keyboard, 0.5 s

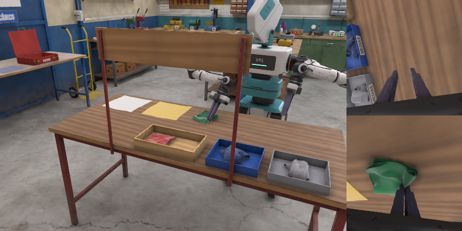R 234 700 1618, -44 84 -31, 65 7 -76, 4. L 617 582 1405, -27 94 -20, 50 32 81, 37. Base. Camera 1523, 0 39 92, 100 0 0

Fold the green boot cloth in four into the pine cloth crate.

R> a14 r46 w16 k2 l2 z2
